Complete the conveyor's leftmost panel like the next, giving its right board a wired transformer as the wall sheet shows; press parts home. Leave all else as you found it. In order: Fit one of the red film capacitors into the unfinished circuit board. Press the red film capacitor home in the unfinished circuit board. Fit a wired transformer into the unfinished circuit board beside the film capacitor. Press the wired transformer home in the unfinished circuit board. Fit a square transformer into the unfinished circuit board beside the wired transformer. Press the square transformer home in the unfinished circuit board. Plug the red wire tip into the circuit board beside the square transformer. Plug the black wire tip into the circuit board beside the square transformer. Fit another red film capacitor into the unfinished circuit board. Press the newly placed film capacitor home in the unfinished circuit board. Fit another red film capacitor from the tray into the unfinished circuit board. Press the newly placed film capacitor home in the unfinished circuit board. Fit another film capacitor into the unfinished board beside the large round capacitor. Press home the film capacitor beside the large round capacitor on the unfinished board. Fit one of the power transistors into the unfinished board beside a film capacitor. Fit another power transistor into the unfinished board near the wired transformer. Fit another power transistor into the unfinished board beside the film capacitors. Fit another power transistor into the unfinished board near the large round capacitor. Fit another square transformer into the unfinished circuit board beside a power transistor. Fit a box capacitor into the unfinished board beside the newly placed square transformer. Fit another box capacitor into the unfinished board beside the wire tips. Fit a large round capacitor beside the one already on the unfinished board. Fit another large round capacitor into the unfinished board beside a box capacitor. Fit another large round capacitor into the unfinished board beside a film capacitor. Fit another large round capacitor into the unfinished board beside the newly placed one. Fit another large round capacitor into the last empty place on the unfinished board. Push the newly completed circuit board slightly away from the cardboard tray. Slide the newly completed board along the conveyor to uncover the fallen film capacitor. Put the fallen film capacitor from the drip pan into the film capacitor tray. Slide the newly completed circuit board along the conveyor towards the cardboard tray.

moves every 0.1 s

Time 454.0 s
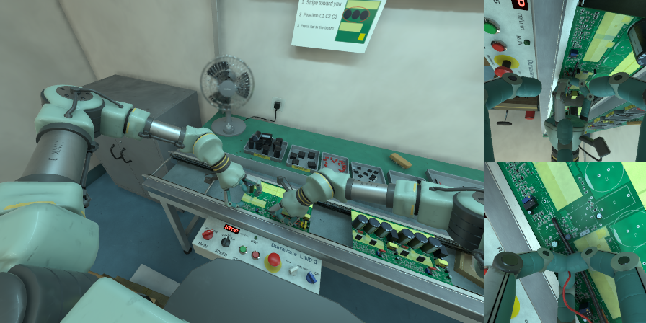C543 R537651338461591514592537516000t500497634i505505634m495505634e613569282 L510628342555583488478528593054t500536637i530482637m470482637e425546329 E522542

Rt500526472m531480457
Rt500526473
hold
R502499499
R502497499
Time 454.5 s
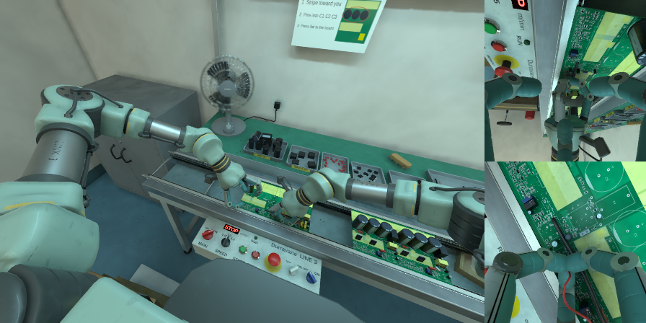C543 R537651338461591514592537516000t500497634i505505634m495505634e613569282 L510628342555583488478528593054t500536637i530482637m470482637e425546329 E522542

R503495499
R503494498
R504493499
R504494499
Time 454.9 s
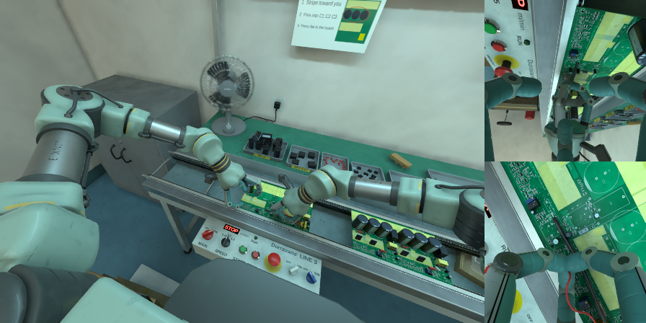C543 R538648338461591514592537516000t500497634i505505634m495505634e614568281 L510628342555583488478528593054t500536637i530482637m470482637e425546329 E522542

R503496499
hold
hold
hold
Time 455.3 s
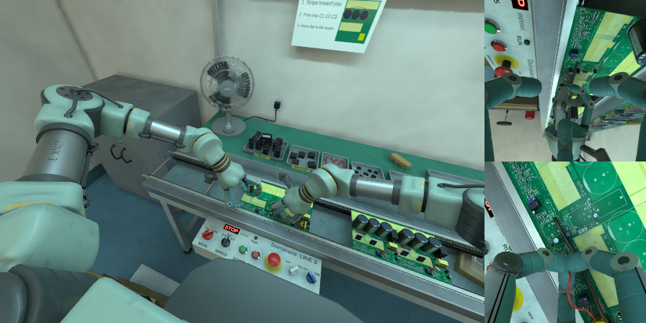C543 R538647338461591514592537517000t500497634i505505634m495505634e615567281 L510628342555583488478528593054t500536637i530482637m470482637e425546329 E522542

R503499499498504501500 L502499497499496500500
R505497501495510501500 L502497497498495499500
R507497502492518501500 L502495496498494499500
R508499504490525502500 L502495496498494499500
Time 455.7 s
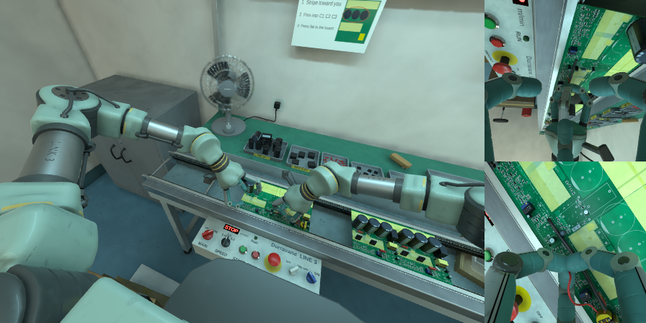C543 R540646339462592513592538500000t500497634i505505634m495505634e615566281 L509627342557582489475529592054t500536637i530482637m470482637e423545328 E522542

R509500504488529502500 L501495496498493499500
R510501504487530503500 L501496496498493498500
R509500503487530503500 L502496496498493498500
R509501502488530503500 L502496496498493498500
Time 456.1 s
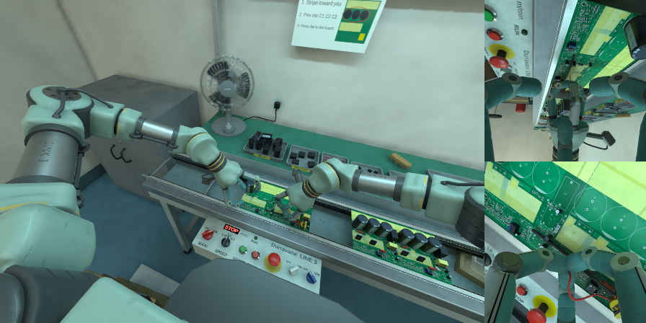C543 R542646341464592513585538464000t500497634i505505634m495505634e615566281 L509625342560580492472530591054t500536637i530482637m470482637e421545327 E522542

R509501503488530502500 L502495496497492499500
R510501503488530502500 L502495496497492499500
R509501502487530503500 L503496496496492499500
R509501502487530503500 L503497495496492498500
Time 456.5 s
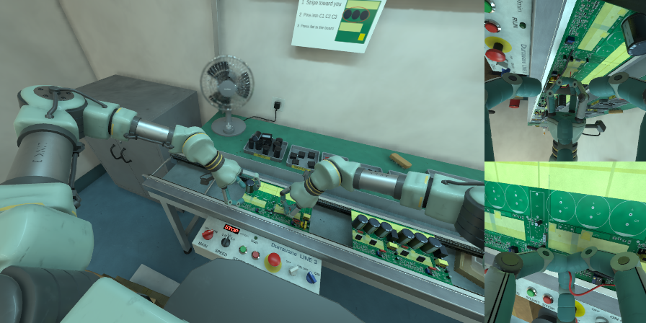C543 R546645343465593511559531425000t500497634i505505634m495505634e615566281 L509622342563578495468531589054t500536637i530482637m470482637e418544326 E522542

R510501502487529503500 L503496495496492498500
R509500501487529503500 L502496495496491498500
R509501501486529503500 L502496496496491499500
R509501501486529503500 L503498495495491499500
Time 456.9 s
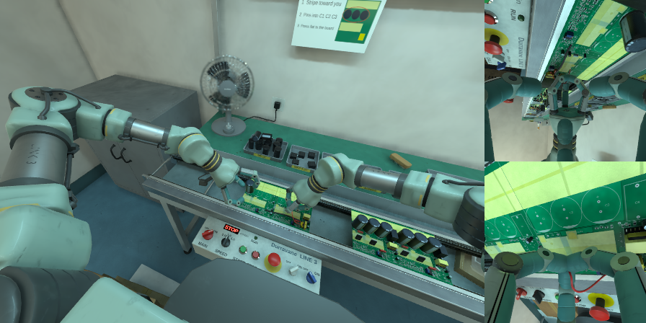C543 R549645344466594508525517405000t500497634i505505634m495505634e615567281 L508620342565576498465533588054t500536637i530482637m470482637e416544324 E522542

R509501501486529503500 L506499495495492499500
R509501500486529503500 L507501495495492499500
R510501500485529502500 L508504495
R510502500485529502500 L509506494495493500500
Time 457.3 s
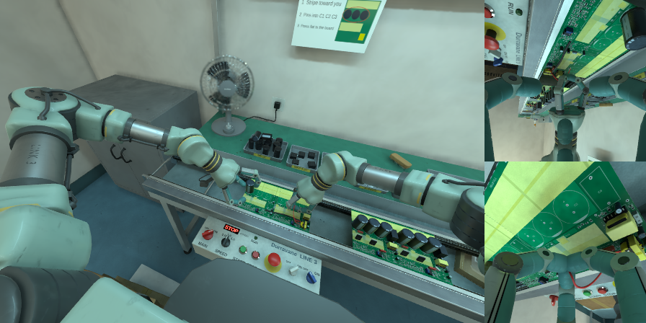C543 R552645344465593503488499401000t500497634i505505634m495505634e614568281 L509620342567574499464534587054t500536637i530482637m470482637e416545324 E522542

R509501500485529502500 L510508494
R509502499485528502500 L510508494
R509501499484528502500 L509508494
R509502499483528501500 L509507494
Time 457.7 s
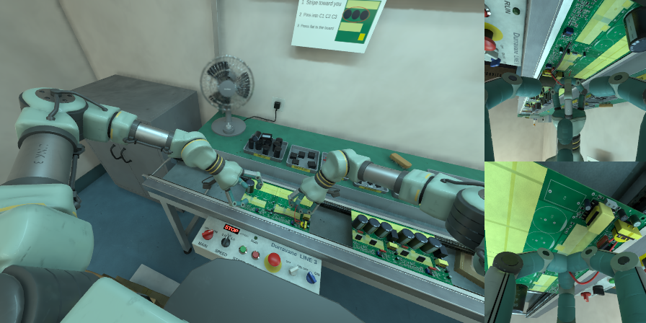C543 R555645344463593498453479414000t500497634i505505634m495505634e613568282 L511622342567574499463534587054t500536637i530482637m470482637e418546325 E522542

R509501499483528501500 L509508494
R509502498484526500500 L509507493494494501500
R507502498489517500500 L508506493
R503501498495508500500
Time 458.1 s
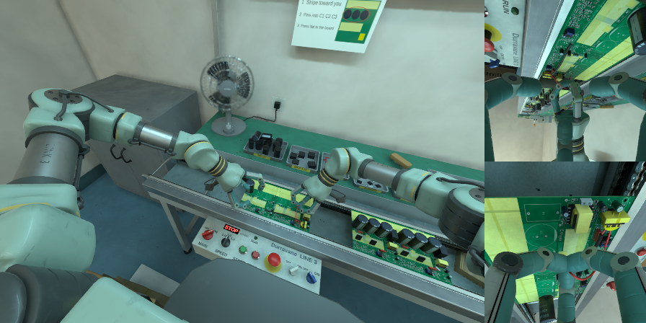C543 R557646344461592492432466436000t500497634i505505634m495505634e611569283 L513624342567574498464535586054t500536637i530482637m470482637e420546327 E522542

hold
hold
hold
hold
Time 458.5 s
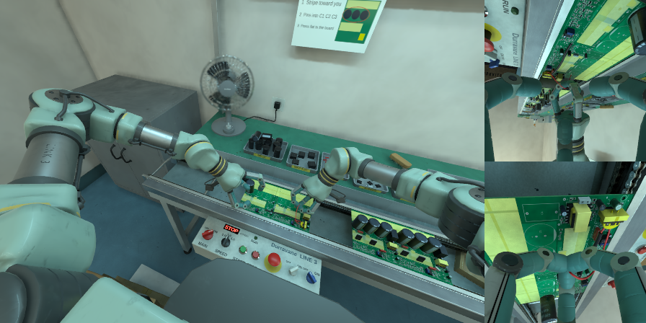C543 R557645344461592492431466436000t500497634i505505634m495505634e611569283 L513624342567574499464535586054t500536637i530482637m470482637e420546327 E522542

hold
hold
R501502497
hold
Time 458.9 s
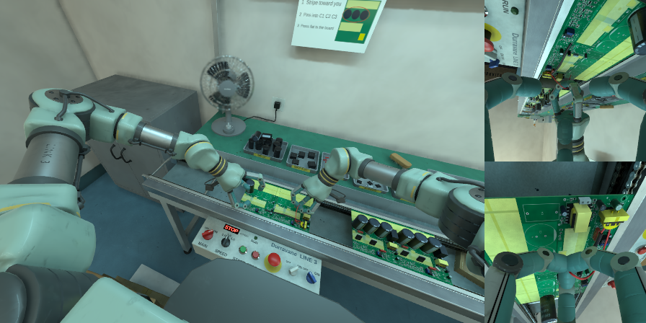C543 R557646344461592493431466436000t500497634i505505634m495505634e611569283 L513624342567574499464535586054t500536637i530482637m470482637e420546327 E522542

hold
R501501498
hold
hold
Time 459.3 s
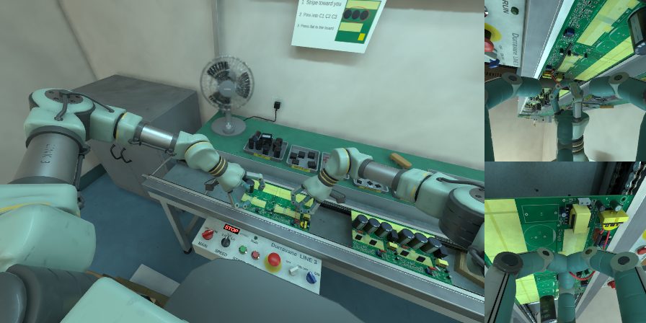C543 R557646344461592493431466436000t500497634i505505634m495505634e611569283 L513624342567574499464535586054t500536637i530482637m470482637e420546327 E522542

hold
hold
R501501498499501500500 L506502494
R503501498496506500500 L514505495496496502500
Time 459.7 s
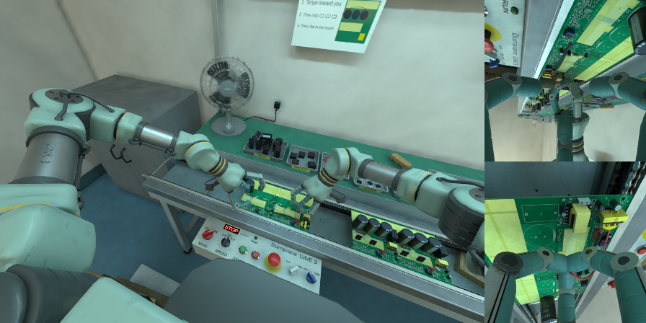C543 R557646344461592492431465436000t500497634i505505634m495505634e611569283 L513624342567574499463535586054t500536637i530482637m470482637e420546327 E522542

R505501498493512500500 L524508495496497503500
R507502498491516499500 L531510496497498504500
R508502498490518499500 L533511496497499504500
R507501498490518499500 L532511496498500504500
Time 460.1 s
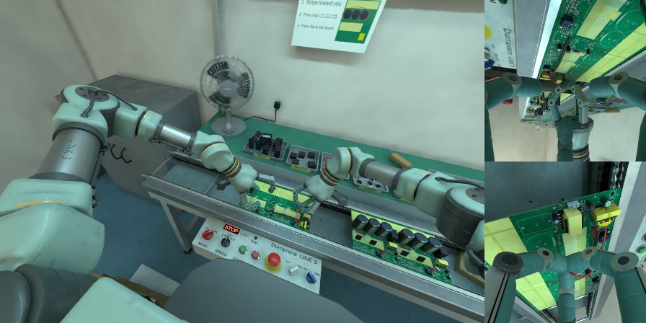C543 R559646344460591490419460457000t500497634i505505634m495505634e610569283 L523628343564577496466533588054t500536637i530482637m470482637e430547331 E522542

R506501497490518499500 L531511496498501503500
R505501496489517498500 L530510497499501503500
R506501496489517498500 L530510497500502503500
R506501496489517498500 L530510497500503503500e509514503
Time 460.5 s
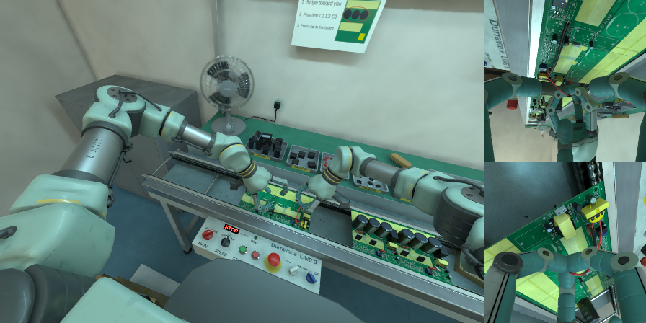C543 R561646343460590487412458478000t500497634i505505634m495505634e609570284 L532631344561579494468532589054t500536637i530482637m470482637e443548335 E522542

R506501496490518498500 L531510498501504503500
R506501495490517498500 L531510498501504503500
R506502495490517498500 L529510498501503503500
R505503495491515498500 L524508498501503503500
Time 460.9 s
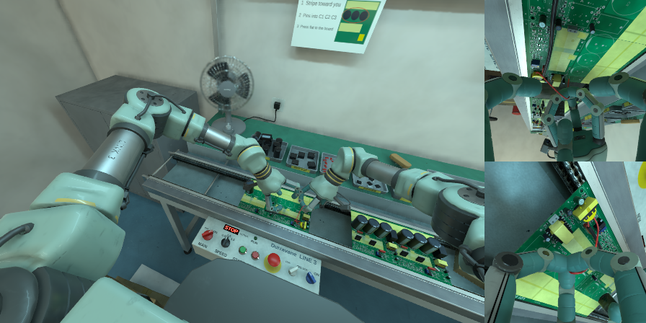C543 R563646343458589484409459507000t500497634i505505634m495505634e609570284 L544635344558581491472530591054t500536637i530482637m470482637e456551337 E522542

R503504495493512498500 L519506498
R502504496496507499500 L511504497500501501500
hold
hold
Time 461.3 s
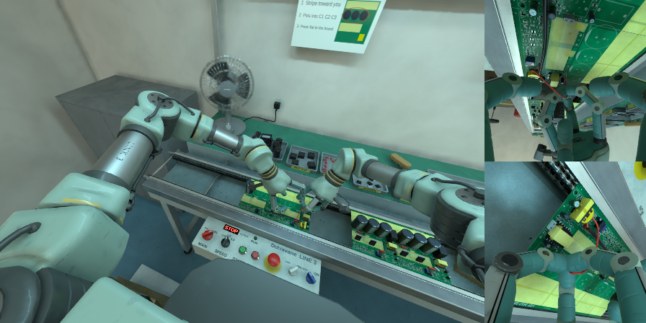C543 R563647342458589483410461517000t500497634i505505634m495505634e608571284 L547636345557582490473530592054t500536637i530482637m470482637e461552338 E522542

hold
hold
hold
hold
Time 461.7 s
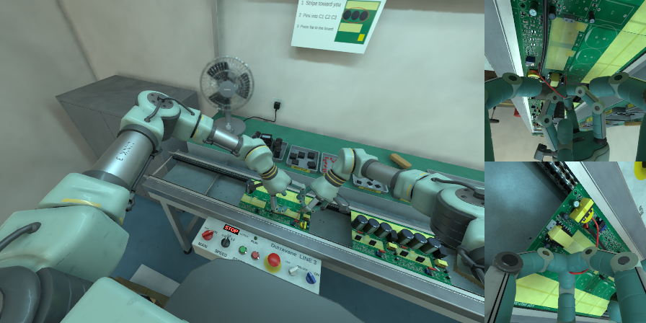C543 R563647342458589483410461517000t500497634i505505634m495505634e608571284 L547636345557582491473529592054t500536637i530482637m470482637e461552338 E522542

hold
hold
hold
hold
R500501498498500494500 L498503493500494498500
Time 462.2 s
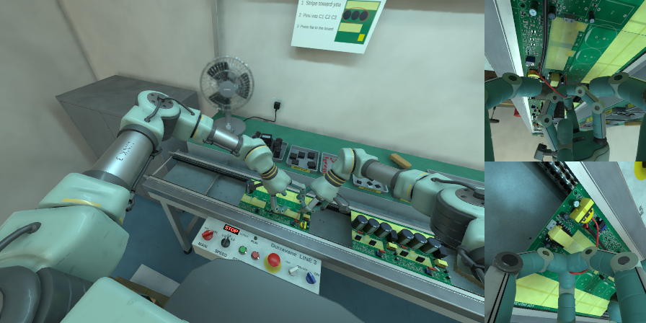C543 R563647342458589483410461517000t500497634i505505634m495505634e608571284 L547636344557582491473529592054t500536637i530482637m470482637e461552338 E522542

R500501497496500488500 L493504488500488495500
R498501497496500483500 L490505483500485494500e451513497
R499501497496500483500 L490505482500485493500
R499501497497500485500 L492505485499486493500
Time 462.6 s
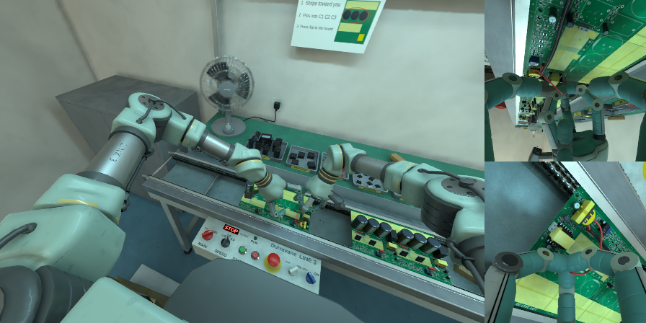C543 R563648342474594479404478519000t500497634i505505634m495505634e603567288 L544637342563577501460532586054t500536637i530482637m470482637e453556337 E522542

R501501498498500490500 L495504490500492495500
hold
R503501496
hold
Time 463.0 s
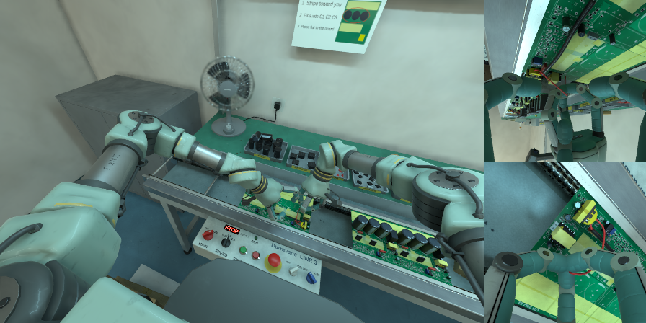C543 R563648342483596477403487519000t500497634i505505634m495505634e600565290 L543637340567574506455534583054t500536637i530482637m470482637e448563336 E522542

hold
L500502495500500501500
hold
hold
